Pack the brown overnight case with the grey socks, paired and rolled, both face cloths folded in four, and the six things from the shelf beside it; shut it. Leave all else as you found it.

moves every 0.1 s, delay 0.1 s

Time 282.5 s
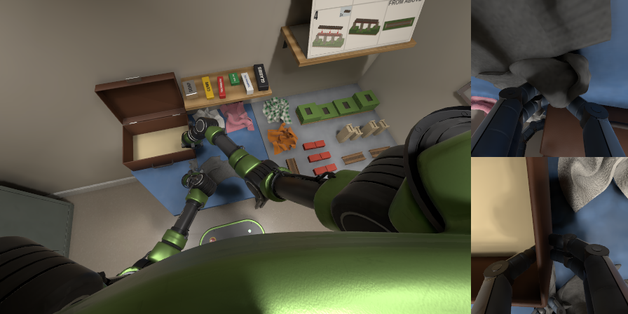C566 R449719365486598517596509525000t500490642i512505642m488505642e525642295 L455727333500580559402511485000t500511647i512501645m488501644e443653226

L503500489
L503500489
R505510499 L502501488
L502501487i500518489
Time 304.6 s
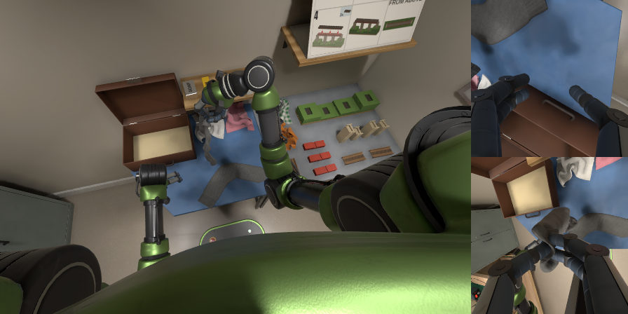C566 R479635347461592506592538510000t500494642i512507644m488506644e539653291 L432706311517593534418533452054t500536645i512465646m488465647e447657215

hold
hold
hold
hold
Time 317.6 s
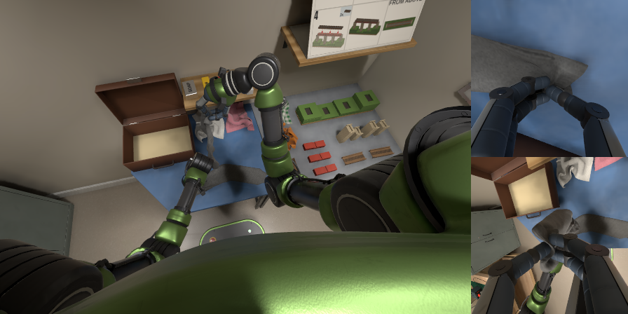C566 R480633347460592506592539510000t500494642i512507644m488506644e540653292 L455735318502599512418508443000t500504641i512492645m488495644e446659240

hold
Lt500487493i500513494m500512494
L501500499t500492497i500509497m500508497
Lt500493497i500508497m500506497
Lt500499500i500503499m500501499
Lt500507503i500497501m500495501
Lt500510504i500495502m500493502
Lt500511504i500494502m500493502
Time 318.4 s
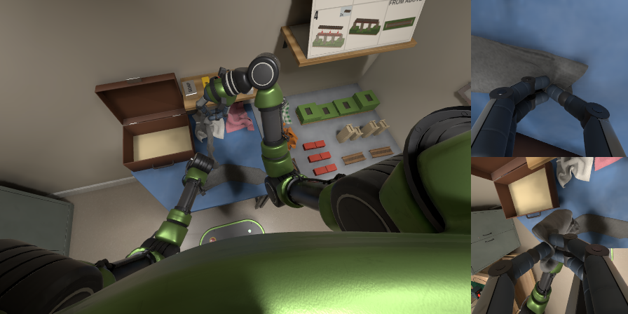C566 R480633347460592506592539510000t500494642i512507644m488506644e540653292 L455735318502599512418508443000t500507643i512491645m488492645e446659240

Lt500506502i500496501
Lt500507501i500495500m500495500
Lt500506501m500497500
L500500499t500506501
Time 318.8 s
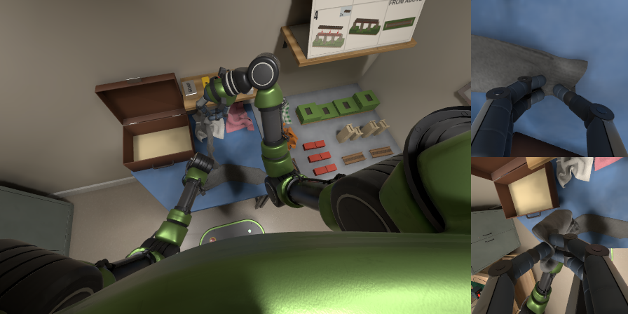C566 R480633347460592506592539510000t500494642i512507644m488506644e540653292 L455734318502599512418508443012t500515645i512486646m488486647e446659240

Lt500505500i500499500
Lt500507500i500497500m500497500
Lt500507500
Lt500508500i500495500m500495500
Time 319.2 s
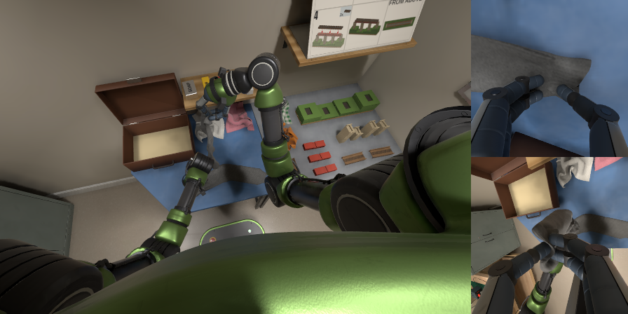C566 R480633347460592506592539510000t500494642i512507644m488506644e540653292 L455734318502599512418508443019t500520645i512483646m488484647e446659240

Lt500507501
L500500500t500508501i500495500m500495500
hold
Lt500508500i500495500m500495500
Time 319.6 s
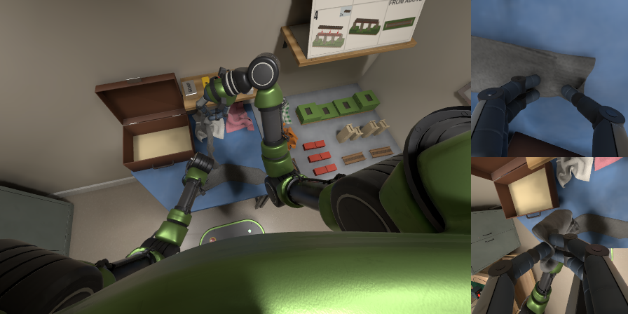C566 R480633347460592506592539510000t500494642i512507644m488506644e540653292 L455734318502599512418508443030t500526645i512479646m488479647e446659240

L500500499t500507500
Lt500508500i500495500m500495500
hold
hold
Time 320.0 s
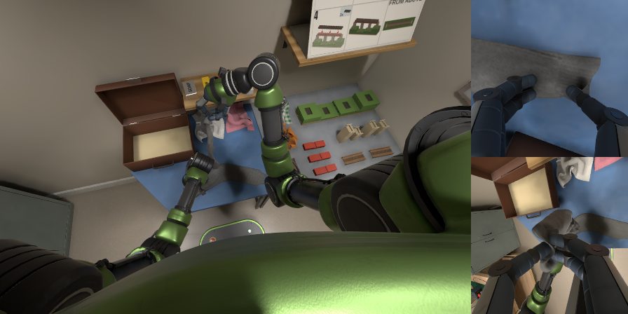C566 R480633347460592506592539510000t500494642i512507644m488506644e540653292 L455734318502599512418508443041t500532645i512474646m488474647e446659240

Li500501500m500501500
Lt500494499i500506499m500506499
Lt500486497i500511497m500512497
Lt500479495i500515496m500515496
Lt500485496i500510497m500511497
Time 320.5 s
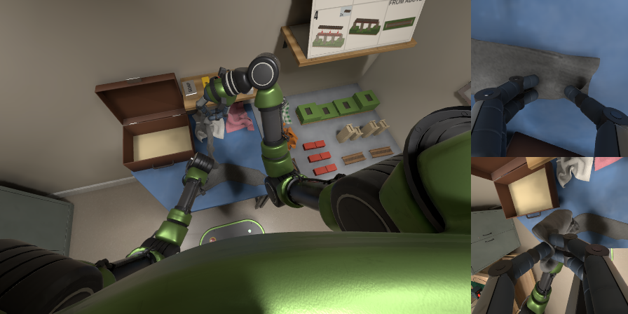C566 R480633347460592506592539510000t500494642i512507644m488506644e540653292 L455734318502599512418508443029t500526643i512480645m488480645e446659240

Lt500494500i500505500m500505500
Lt500501502
Lt500504503i500499502m500499502
Li500499502
Lt500503502
Lt500503501i500499501m500499501
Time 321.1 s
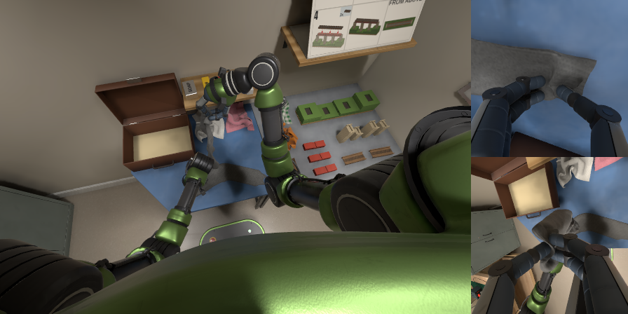C566 R480633347460592506592539510000t500494642i512507644m488506644e540653292 L455734318502599512418508443016t500519644i512486645m488486645e446659240

L499493498501500499500t500504501i500497501m500497501
L498486497504501497500t500502501i500496501m500495501
L494478495507501495500t500509501i500487501m500487501
L490474492509502494500i500487501m500487501
L484473489509503494500i500490500m500490500
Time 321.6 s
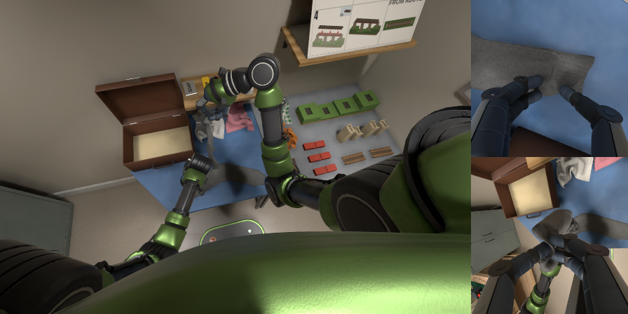C566 R480633347460592506591539510000t500494642i512507644m488506644e540653291 L455731318505599515418513444025t500523645i512481647m488481646e445659236

L477475486508504494500
L470479484507505494500
L463482482506506494500t500501500
L459486480506506495500
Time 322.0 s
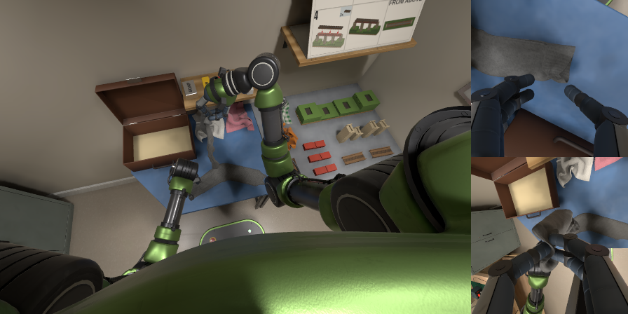C566 R480633347460592506591539510000t500494642i512507644m488506644e540653292 L448722314513596524417524450041t500529645i512471647m488472646e443658224

L456489479505506495500
L459493480505505496500
L465496483504504497500
L477498489
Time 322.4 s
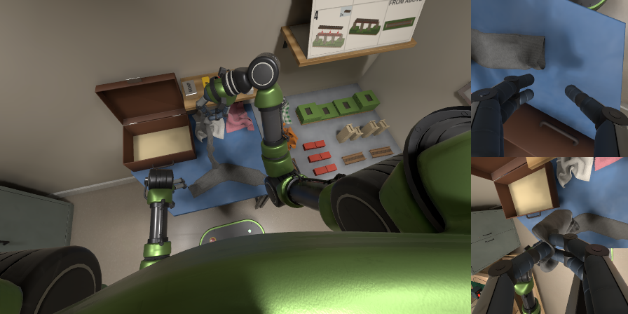C566 R480633347460592506592539510000t500494642i512507644m488506644e540653292 L434718308522593529416533457042t500530645i512471647m488471646e448656213

L489499494
hold
hold
hold
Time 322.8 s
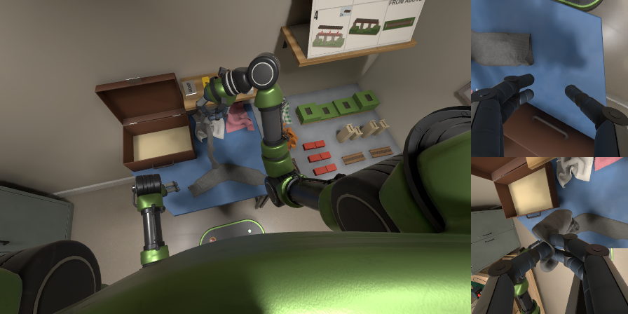C566 R480633347460592506592539510000t500494642i512507644m488506644e540653292 L428718305524592530415535460042t500530645i512471647m488471646e451656211

R497500496 L499499499
R492500494 L498499499
R486501491 L496500498501500499500
R482502488 L495500498
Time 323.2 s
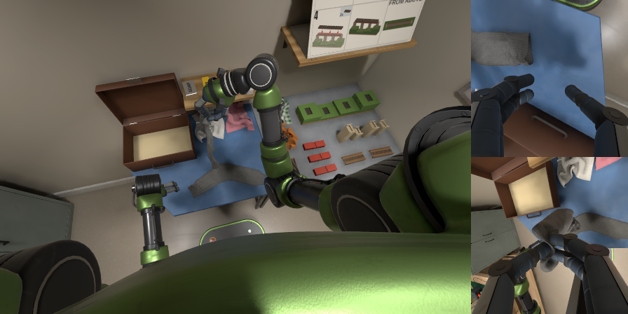C566 R478633346460592506592539509000t500494642i512507644m488506644e539653291 L427717305523592530415535460042t500530645i512471647m488471646e451656211

R478504486500499501500 L494500497
R477505485 L493499497500500499500
R476506484499499501500 L493499497501500499500
R476507485499499501500 L493499498
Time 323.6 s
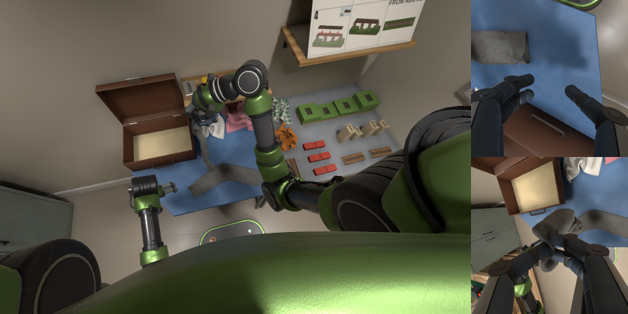C566 R471635342460591505591540510000t500494642i512507644m488506644e538653289 L425718304525592531416536460042t500530645i512471647m488471646e452656211

R477508485 L493500498501500499500
R477508485500499501500 L493500498
R478509484500499502500 L493500497501500499500
R478509484 L493499497
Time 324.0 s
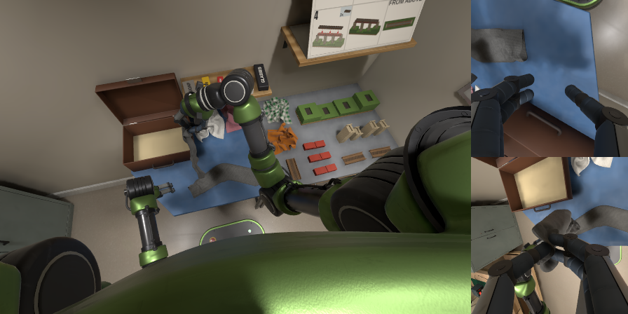C566 R462638337459591504591540511000t500494642i512507644m488506644e536654286 L423718304526591532416538461042t500530645i512471647m488471646e453656212

R479510485500499501500 L493499497501500499500
R479510485500498501500 L493499497
R479511485 L493500497
R480513485500498501500 L493500497501500499500
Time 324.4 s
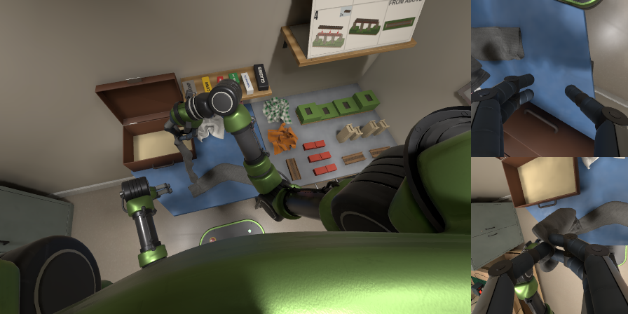C566 R455641332458591503590541512000t500494642i512507644m488506644e535655283 L420718303527591533417539461042t500530645i512471647m488471646e454656213

R481514485 L493500498
R481515485500498501500 L493499498501500499500
R483515486 L494499498
R484515487500499501500 L494499497500500499500
